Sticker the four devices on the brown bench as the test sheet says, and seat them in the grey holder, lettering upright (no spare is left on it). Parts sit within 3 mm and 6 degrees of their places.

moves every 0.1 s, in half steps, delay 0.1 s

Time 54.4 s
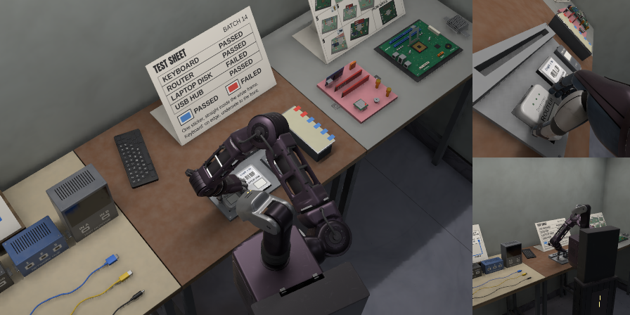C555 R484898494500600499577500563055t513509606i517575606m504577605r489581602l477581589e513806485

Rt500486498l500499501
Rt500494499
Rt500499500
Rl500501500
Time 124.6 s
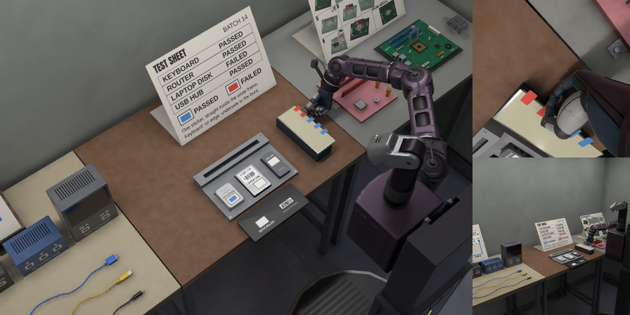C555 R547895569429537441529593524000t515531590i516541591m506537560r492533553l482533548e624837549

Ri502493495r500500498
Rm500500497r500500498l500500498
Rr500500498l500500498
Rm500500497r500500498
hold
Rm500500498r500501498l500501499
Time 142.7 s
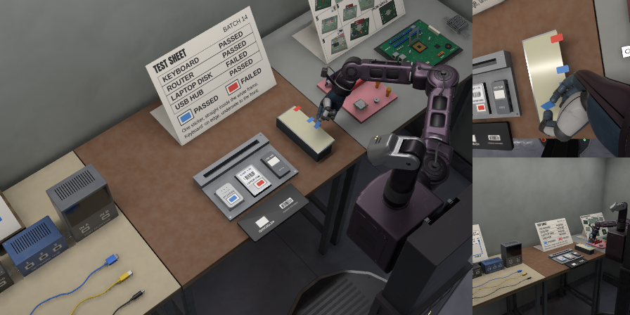C555 R554880547467546417475580554008t514526590i515555591m506538557r492534550l482533546e638833546

R463500481535430532500
R463500481533430533500i500501501m500499504l500500501
R465500479533430533500i500499501r500500502l500500501
R467502480533430533500i500498501l500500501
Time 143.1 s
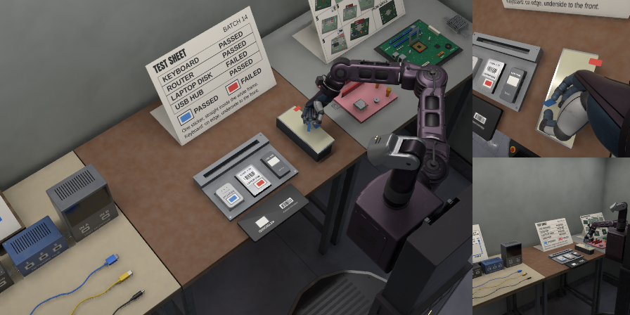C555 R548880544494560420435559549008t514526590i514557592m505537562r492533554l482533548e631835548

R466502478535432532500i500497500l500500501e468508505
R466500478536432534500i500497500l501500501e463504505
R466500478536432534500i500497500l501500501e465506504
R468502477536430534500e469512503
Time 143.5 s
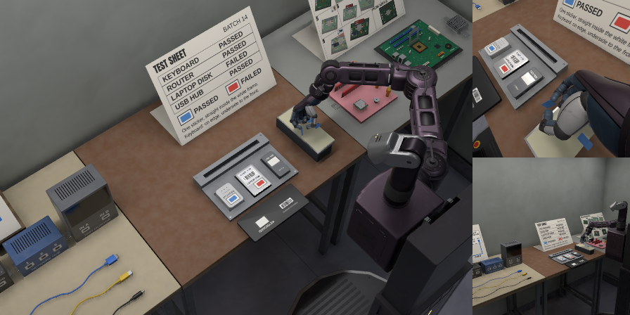C555 R542881541512578438409533523006t515526590i515554592m506537562r492534555l482533549e624837549

R470502477534432534500i500498499l500500501e471512502
R470504477534432534500
R470506477535432536500
R472514476536432536500i500499500
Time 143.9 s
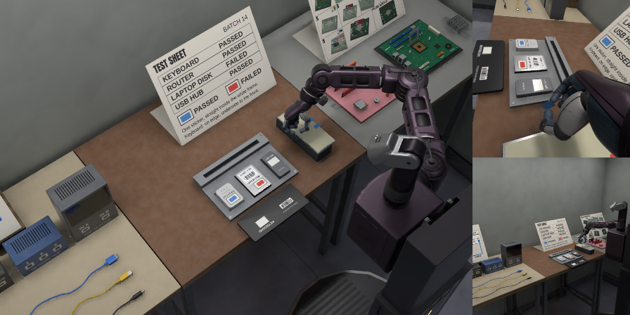C555 R537883538515592464402510485005t514527590i515552591m506537562r492534556l482533550e618839549

R472524476536434536500
R475538477533440533500
R475546479531446531500e484528497
R478548480523458523500
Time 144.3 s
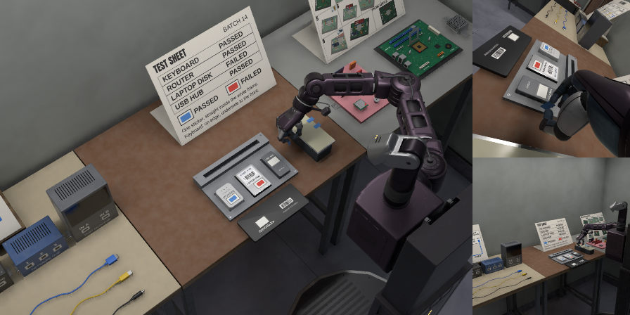C555 R531889535503599490415498448005t514527590i515552591m506537562r492534556l482533550e614845549

R478546480514472516500
R477540478507486508500i500501500
R475528477
R471516472
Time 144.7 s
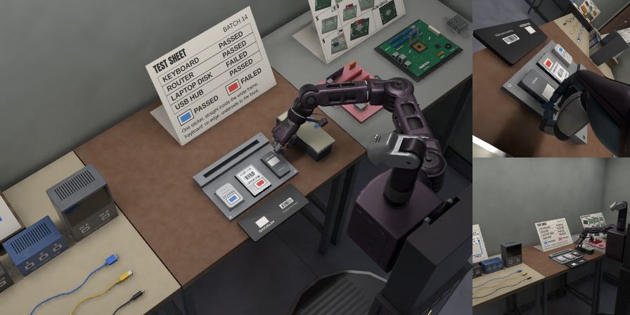C555 R527897532497600497422496437005t514527590i515552591m506537562r492534556l482533550e610849548

R469508473
R471506472
R475508477
R483506483
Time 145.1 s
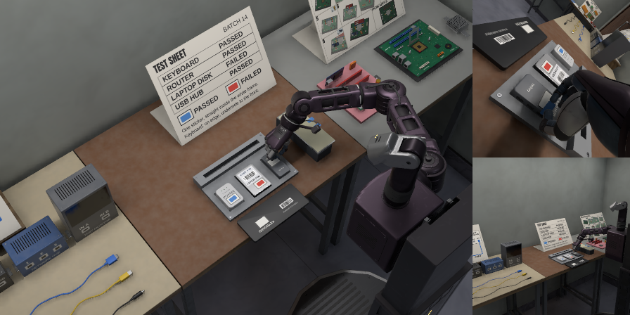C555 R521899527497600497422496437005t514527590i515553591m506537562r492534556l482533550e605850547

hold
R499500496
hold
hold
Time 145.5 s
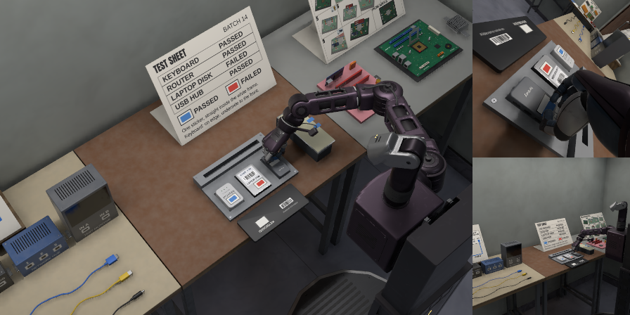C555 R520899527497600497422496437005t514527590i515553591m506537562r492534556l482533550e604851547

R501498497500486500500
R505498496501470502500
R504498494501462502500i499500501
R504500494501462502500e477500496
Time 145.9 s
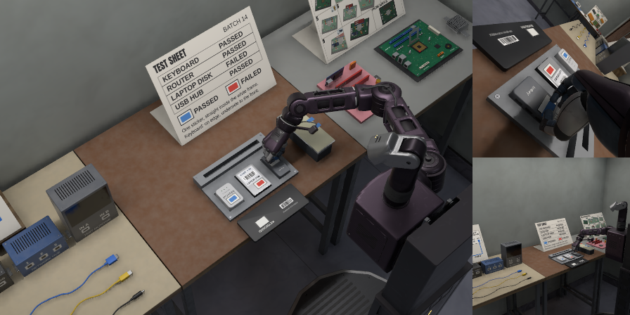C555 R521899526497600497432495427005t514526590i515553592m506537562r492534556l482533550e602852546

R502500495500474500500
hold
R498498490
R495498485i500500499
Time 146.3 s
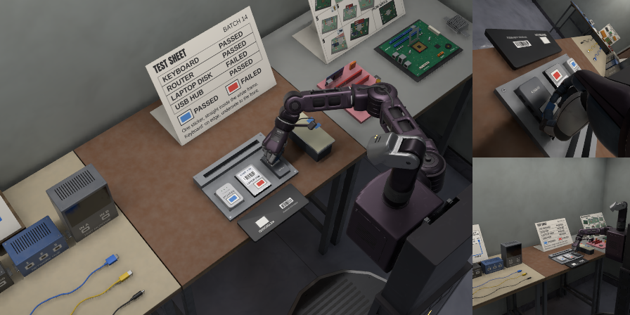C555 R521899526497600496441495419006t514526590i515553593m506537562r492534556l482533550e600851546

hold
R497500492502504499500
R499500498502514499500
R498498501500528500500
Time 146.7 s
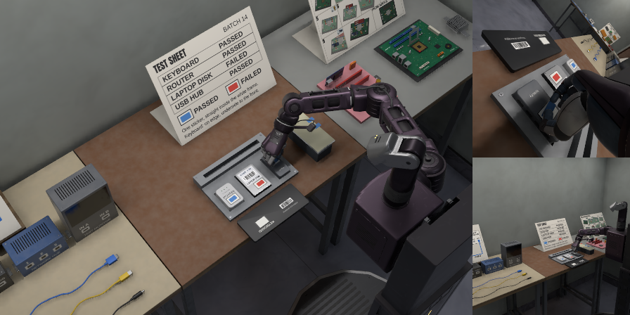C555 R521899524497600497439496421006t514526590i515553592m506537562r492534556l482533550e600851546

R494498502500536500500
R494498500500538500500
R494500500500538500500
R496498499500536500500
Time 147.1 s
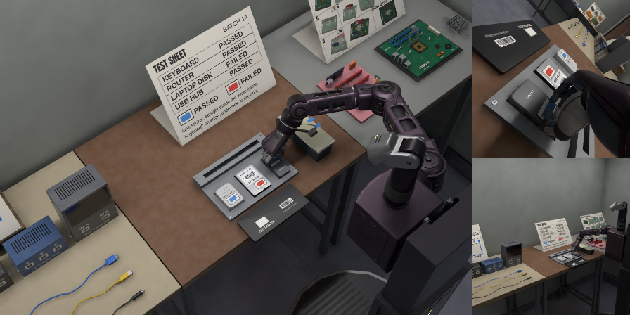C555 R520899525497600497422496438006t514526590i515553592m506537562r492534556l482533550e603850547

R498498501500526500500i500499500
hold
hold
hold
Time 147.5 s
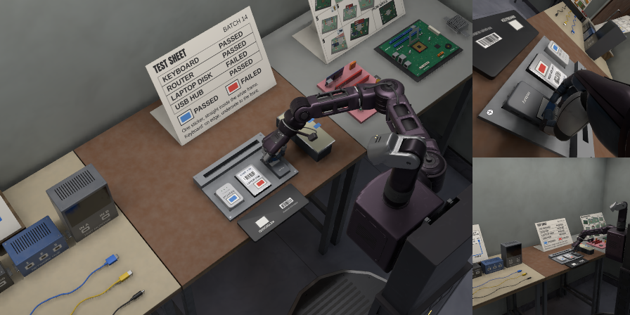C555 R519899525496600498415496447005t514526590i515552592m506537562r492534556l482533550e605849547

R497500497500504500500
R497500497500508500500
R496506495500508500500
R496512495i499500500
R495516493
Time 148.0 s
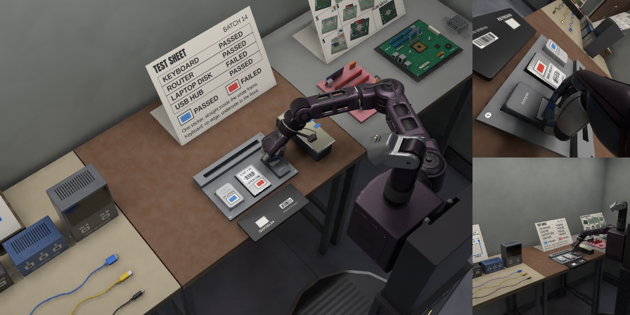C555 R519900525496600498413496451005t514526590i515552592m506537562r492534556l482533550e605849547

R496514495i499501500
R499512496
R499512498
hold
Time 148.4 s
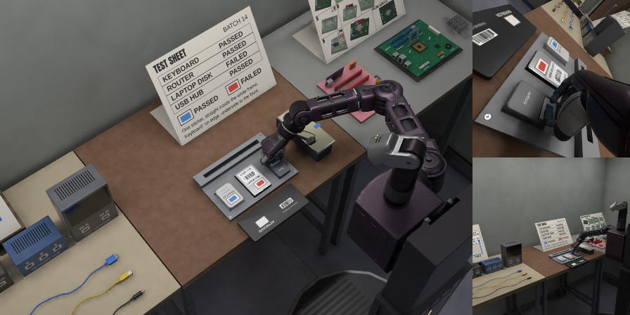C555 R518902525496600498413495451005t514527589i515552591m506537562r492534556l482533550e604850547

Rt500500502
Rt500501501i500499500
Rt501503500i501497499m500500498r500500498l500501499
Rt501505499i501494498m500500497l501500498
R497510497t501504499i501496498m500500498
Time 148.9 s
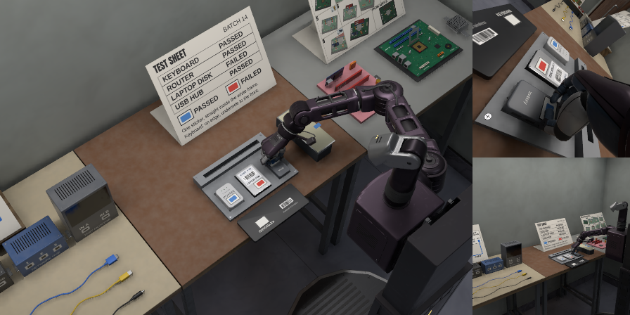C555 R518902525496600498413495451002t515529588i516550590m506537561r492534554l482533549e604850547

R496508495t500498501i499502500l501500500
R493508494t499492503i498508502m500500502r500500501l500500501
R493506494i498510503r500500502
R494508496t500491504i499509503l500500501
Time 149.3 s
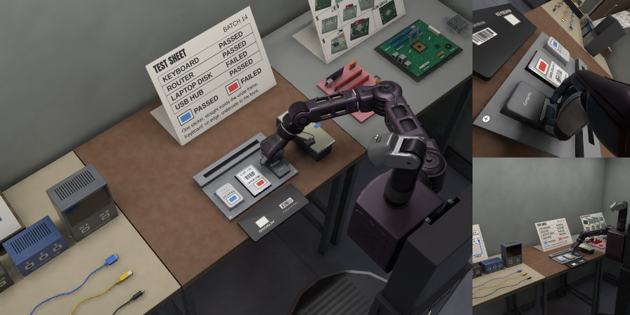C555 R517902524496600498413495451005t514527588i515553590m506537561r492534555l482533549e603850547

Rt500491503i499507502l500500501
Rt500492504
Rt500492504i499500500
R503504501t500492504i500498500e503494501
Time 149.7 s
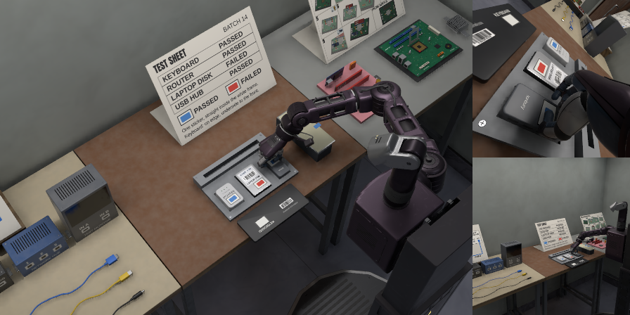C555 R517902524496600498413495451012t514524588i514560592m506537562r492534556l482533550e602850547

R503494501
R503482501t500492504
R499468498
R499464498t500500501
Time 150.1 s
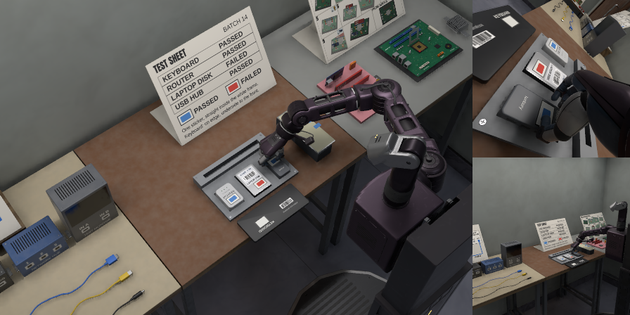C555 R517899524496600498413496451019t514516592i514558592m506537562r492534556l482533550e603848547

Rt500504499
Rt500505498
Rt500504498
hold
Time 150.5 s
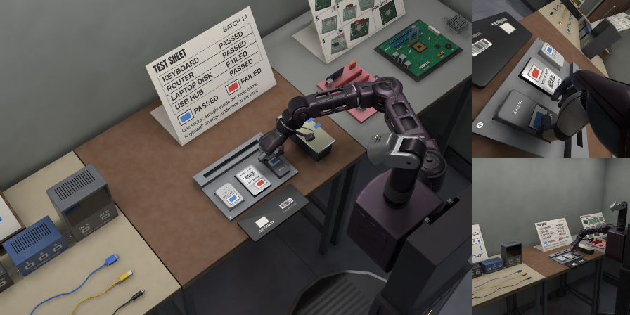C555 R517896524496600498413495451014t514520591i514558592m506537562r492534556l482533550e603847547

hold
R504504501500492500500
R510508503500484500500
R513512506500480500500
R511512507502480499500
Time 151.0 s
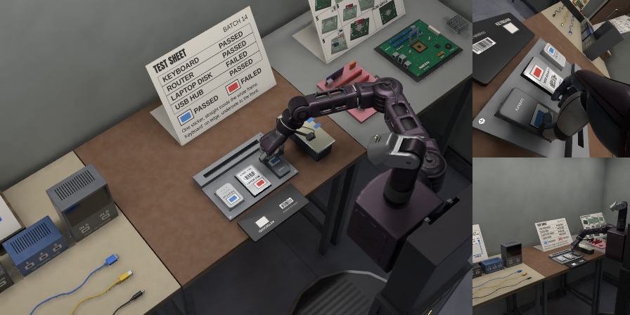C555 R518897525496600497416495445014t514521590i514558592m506537562r492534556l482533550e603848547

R508516504502484499500
R504516499
R501510497500496500500
hold
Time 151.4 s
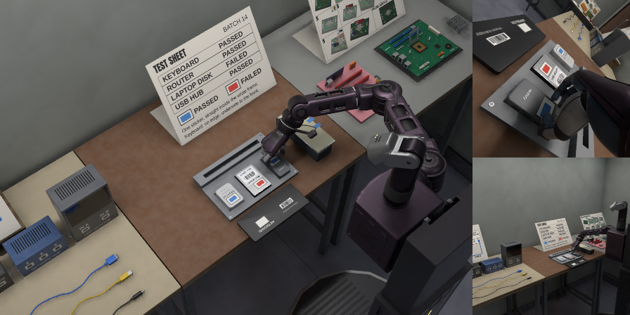C555 R519900526497600497421496438014t514521590i514558592m506537562r492534556l482533550e603850547

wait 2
R499500498
R499502498
hold
R501502497
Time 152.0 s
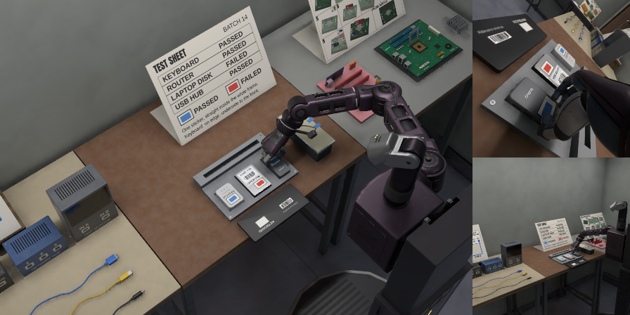C555 R519901526497600497422496438014t514521590i514558592m506537562r492534556l482533550e603851547

R501502497
hold
R499502496
R497502497
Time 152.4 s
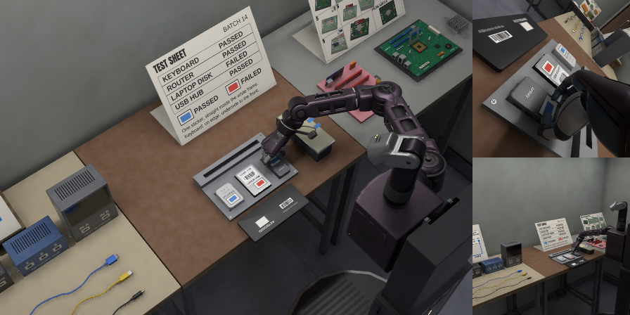C555 R520901526497600497422496438014t514521590i514558592m506537562r492534556l482533550e603851547

R496504495
R496504495
R496502495
R496502495t500501500
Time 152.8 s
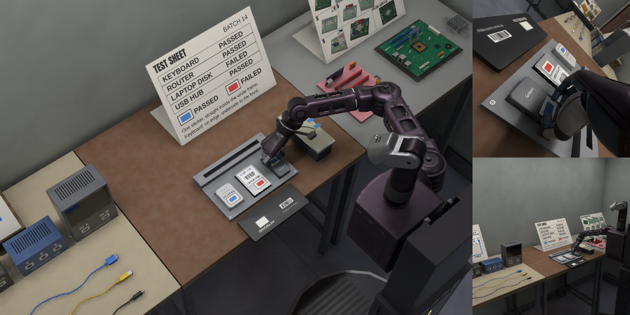C555 R519901525497600497422496438013t514521590i514557592m506537562r492534556l482533550e602851546

R496502495
R496500495
R496500495t501500501
R496502495i500501500
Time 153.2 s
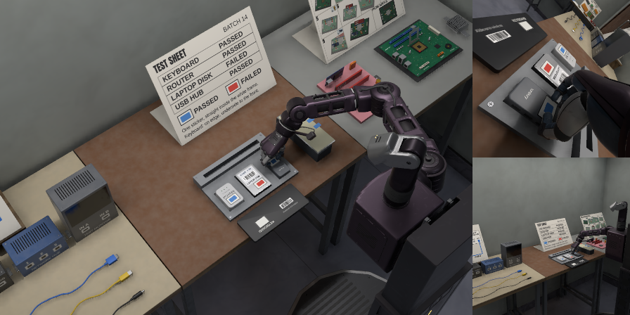C555 R519901525497600497422496438012t514522590i514557592m506537562r492534556l482533550e602851546

R496502495
hold
hold
hold
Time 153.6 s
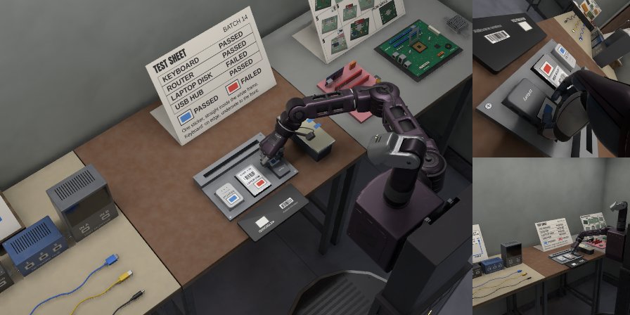C555 R518901525497600497422496438013t515522590i514558592m506537562r492534556l482533550e601851546

Rt500499501
R501502497t500505501i500495500
R502502499
R505502502t500504500
R503502503t500501499i500499499r500500499
R503502503t501503498i501496498m500500498r500500498l500500498
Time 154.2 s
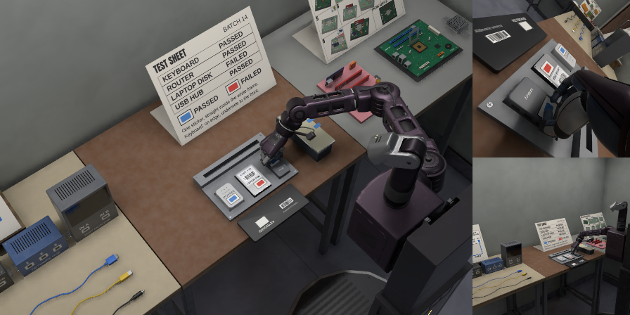C555 R519901525497600497422496438006t515527590i515553591m506537562r492534556l482533550e602851546

R503502503t500506498i501493497m500500497r500500497
R505500502t500506498i501493497l501500498
Rm500500497r500500498l501501498
Rt500495503i499505503m500500502r500500502l500500502
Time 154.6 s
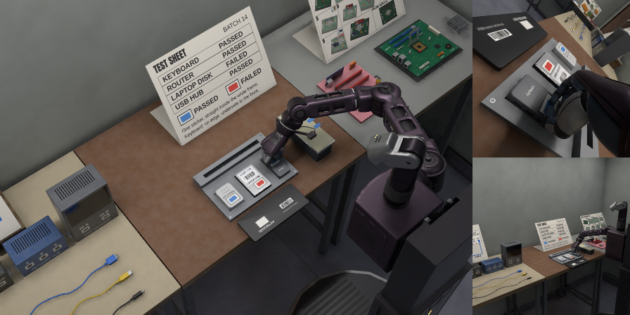C555 R519902526497600497422496438000t515532587i516547588m506537559r492534553l483533548e603851546

Rt500494503m500500502r500500502l500500502
R499500498m499501503l500499502
Rm499500502r500500501l500500501
R499502498t500497501
hold
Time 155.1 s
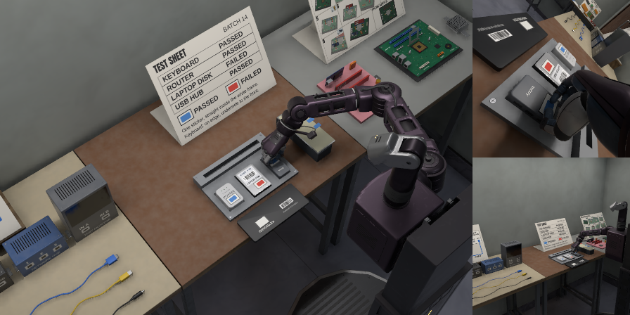C555 R519901526497600497422496438004t515527590i515552591m505537562r492533555l482533550e603851546

R499506498i499502501
R499508498t499497502
R499508496
R497508497
R496510495i499503502
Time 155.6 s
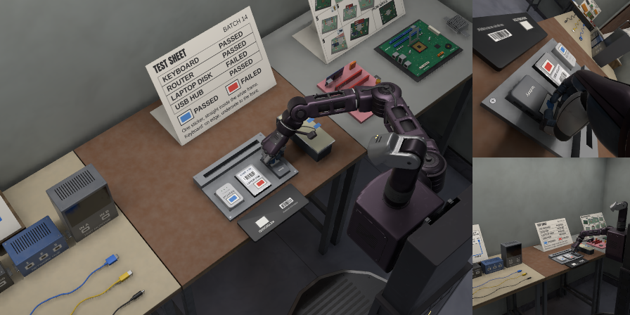C555 R519901526496600497422496438005t514527590i515552591m505536562r492533555l482533550e603852546

R496510495t500498502
R496510495
R494510496
R494510496
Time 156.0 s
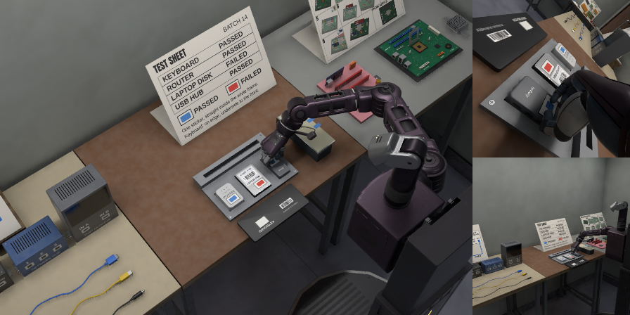C555 R519901525496600497422496438006t514525590i515553591m505536562r492533555l482533550e602852546

R494510496t500499503i499502502
R496510495
Rt500500503
hold
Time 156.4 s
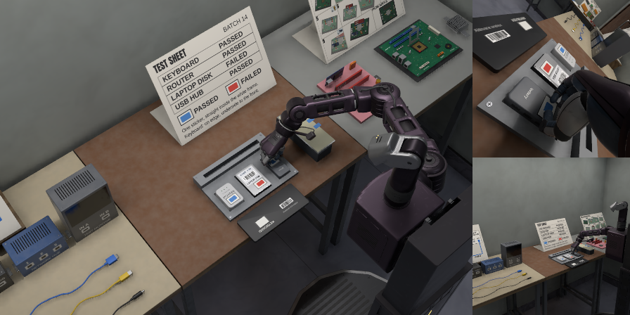C555 R518901525496600497422496438006t514526591i515553592m505536562r492533555l482533550e602851546

Rt501500502
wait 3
R499510498
R502512499
hold
R503512501i500501501
R503512501t502499502
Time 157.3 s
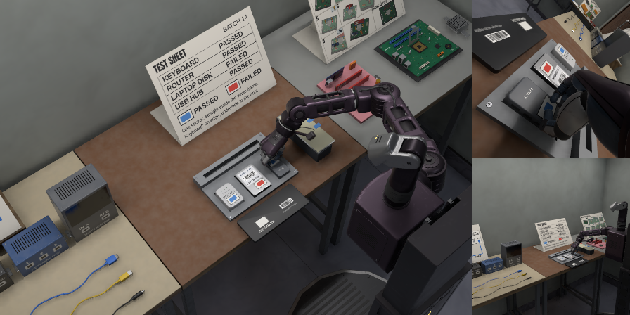C555 R518901525496600497422495438005t514527591i515553592m505536562r492533555l482533550e602852546

R505512502
hold
R505512502t501499500i500498499
Rt500501499i500495498m500500499r500501499l500500499
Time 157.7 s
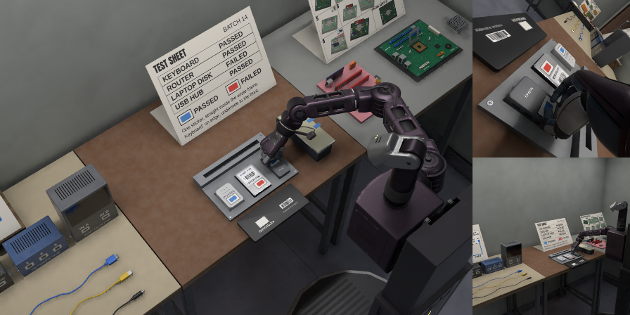C555 R519901526496600497422495438004t515528591i515554592m505536562r492533555l482533550e603852546

R504514501t500502498i501494497m501500497r500500497l501500498
hold
R502510499i501495499m500500497r500500498l501500498
Rt500499501i500497500m500500497r500500498l500500498
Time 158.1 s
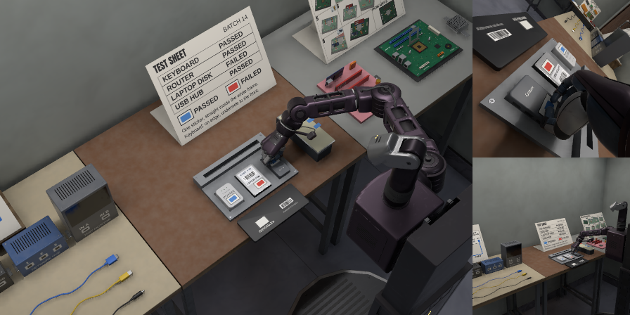C555 R519902526496600497422495438001t515531588i515551590m506536559r492534553l483533548e603852546

Rt500499502r500500498l500500498
Rm500500497r500500498l500500498
Rt500497502i499502502m500501498r500501498l500501499
R499508498i499503502m500501500r500501500
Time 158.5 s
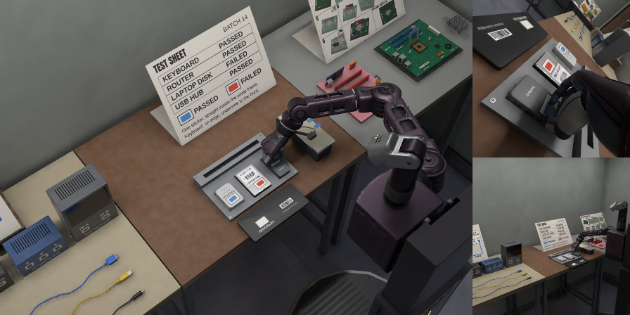C555 R519902526496600497422496438000t515532588i516548589m505537556r492534551l482533546e603852546

R499508496t500496502m500500502l500500501
R496508495t500496503m500499503r500500502
R496506495m500499503r500500502l500500502
R497504497i499503502m500500503r500500502l500500502
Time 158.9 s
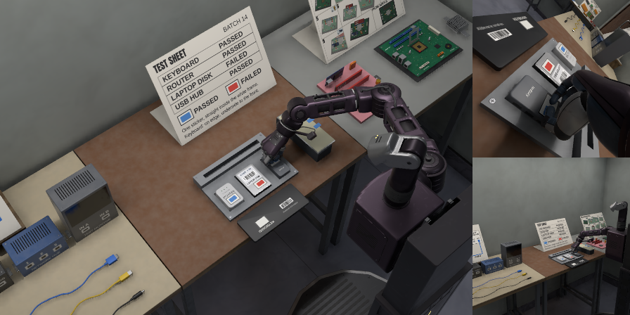C555 R519902526496600497422495438000t515530588i516549589m505536558r492534551l482533547e602852546

R499500496t500497502r500500502
R499492498
R499484498m500500501
R499474498t500498502i500501501m500500502r500500502l500500501
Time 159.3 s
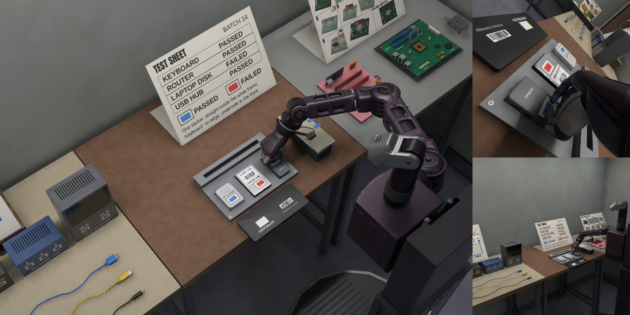C555 R519901525497600497422496438003t514528590i515551591m505537560r492534553l482533548e602851546

R499472496t500499501
Rm500500502l500500501
hold
hold
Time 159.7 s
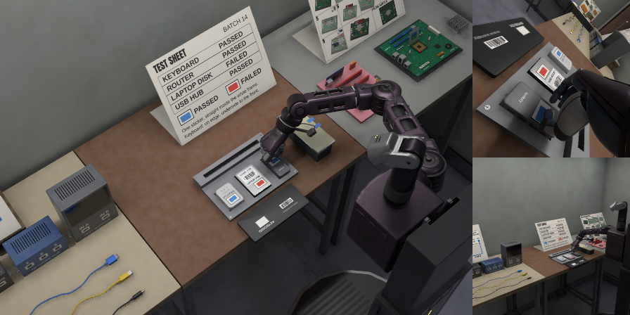C555 R519897525497600497422496438005t514526591i515552592m506536562r492534555l482533549e602850547

R506500500493500509500t500497500i499503500
R513502500484500521500
R520504503478500527500
R520504503477500530500
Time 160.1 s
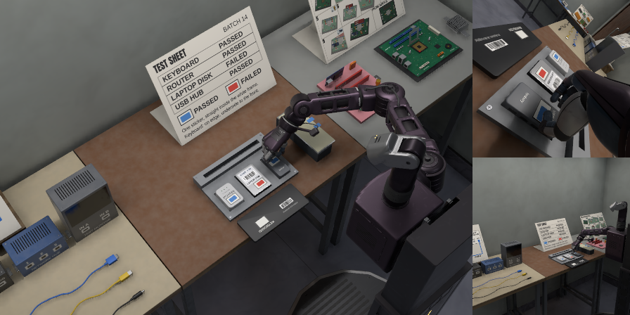C555 R520897526486599489423483439009t514524591i514555592m506536563r492534555l482533549e608854547

R520506501476500528500
R517508500476500528500
R513518500482500521500
R506526500490500512500
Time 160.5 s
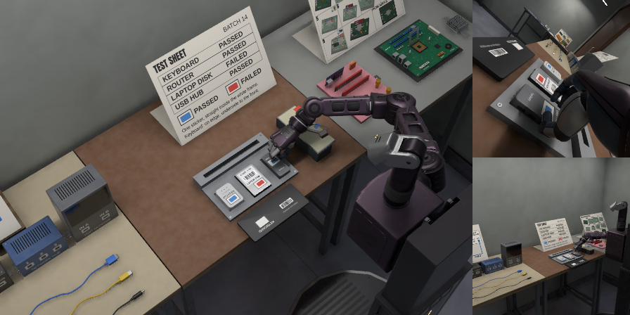C555 R523899526470592476428461443009t514524591i514555592m506536563r492534555l482533549e617864545

R498524494
R493514492
R492506490
R493502492
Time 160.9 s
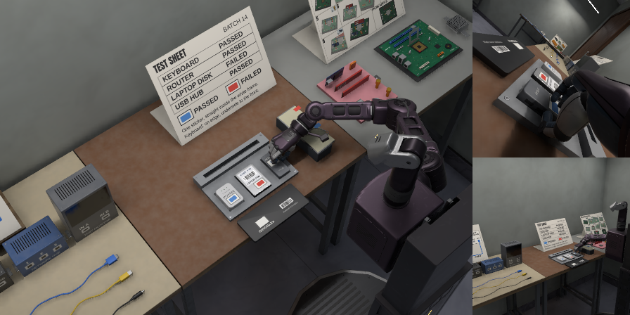C555 R523902525468591474429459443010t514523591i514555592m506536563r492534555l482533549e617866544

hold
hold
Rt500502499
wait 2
R501482497
R507460502499502496500t500503499e510470511
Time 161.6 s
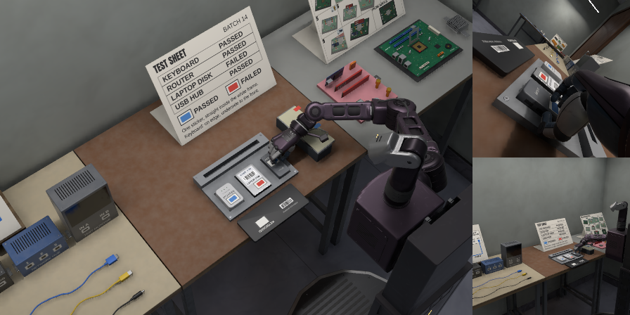C555 R522901525468591474429459443011t514522591i514555592m506536563r492534555l482533549e616866544

R516434513489512483500
R524422525476524464500
R531428533466534448500t500500501
R533442537462538443500t500499501
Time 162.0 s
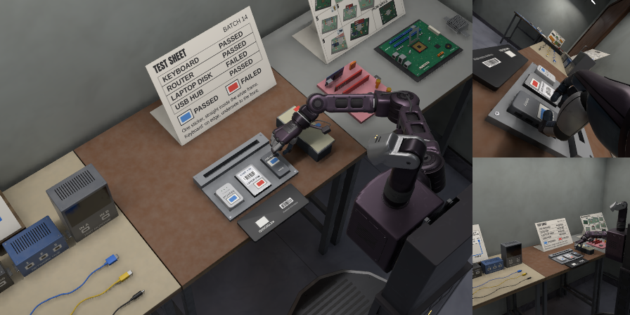C555 R526890528479592468418465455008t515525590i514555592m506536563r492534555l482533549e618855547

R533462537462542442500
R533476537464546443500e511454507
R535488536464548443500e515456505
R535492536465552445500e514466503
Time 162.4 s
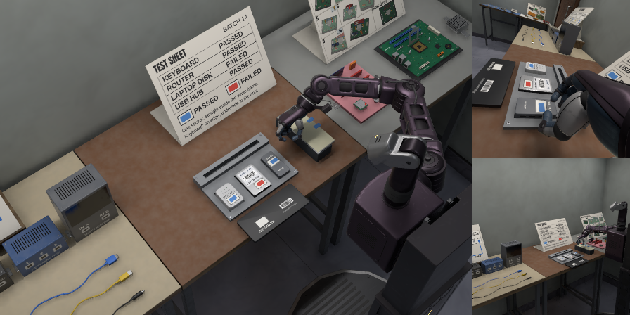C555 R533883535500586448401492486009t515524591i514555592m506536563r492534555l482533549e620847548

R536494536466554447500e518472502
R536494536468556448500
R538498535469556450500
R536496534470558452500
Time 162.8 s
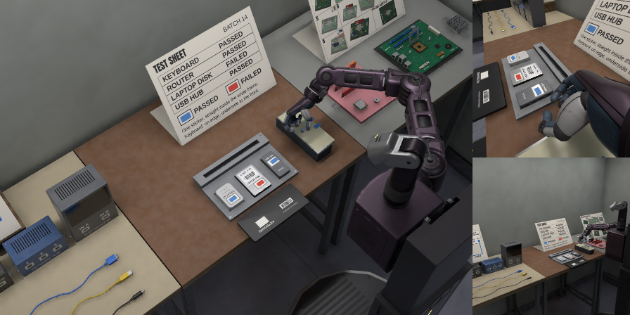C555 R541882542505568427407530523009t515524591i514555592m506536563r492534555l482533549e624842548

R538496533468560454500
R540496532471562455500
R540496532472562457500
R539496531472564457500
